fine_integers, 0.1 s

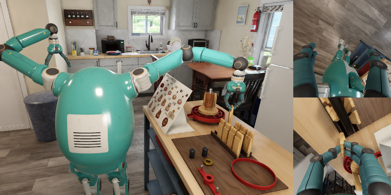R -6 -733 189, 0 0 -100, 28 96 0, 4, tips 0 -10 145, 12 11 146, -12 10 146. L 323 324 338, 0 0 -100, 64 -77 0, 126, tips 0 75 145, 12 -74 147, -12 -74 147. Base. Camera -942 -246 605, 93 -2 -36, -2 -100 1
-635,-73273,18899,-4404,-31101,38,352,0,-1008,14480,1152,1059,14643,-1151,1049,14624,32296,32353,33837,29511,10663,-17,12610,0,7514,14544,1151,-7403,14656,-1152,-7404,14655,0,0,0

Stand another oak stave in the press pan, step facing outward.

1985,-73647,19399,-8820,-30144,37,0,0,1674,12887,1151,-1094,13506,-1152,-1109,13486,32287,32356,33824,29507,10661,-16,12610,0,7514,14544,1152,-7403,14656,-1151,-7404,14655,-1,2,-1
